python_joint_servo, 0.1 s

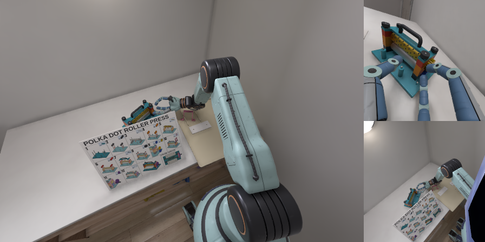R joints 15 59 90 98 71 -56, 614 63 89, 49 83 -27, 83 -54 -16, 44, tips 0 -59 147, 15 4 145, -15 7 147. Torso joints 290. Base. Head -26 54. Camera 37 178 732, 52 -25 -81, -44 -90 0
arm.servo_j([0.268, 1.032, 1.574, 1.714, 1.247, -0.972])
arm.gripper.move(0.044)
arm.move_thumb(0.000, -0.059, 0.147)
arm.move_index(0.015, 0.004, 0.145)
arm.move_middle(-0.015, 0.007, 0.147)
torso.move(0.290)
base.move(0.000, 0.000, 0.000)
head.move(-0.452, 0.948)

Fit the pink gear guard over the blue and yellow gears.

arm.servo_j([0.271, 1.027, 1.575, 1.707, 1.251, -0.986])
arm.gripper.move(0.074)
arm.move_thumb(0.000, -0.049, 0.147)
arm.move_index(0.042, 0.024, 0.147)
arm.move_middle(-0.042, 0.025, 0.147)
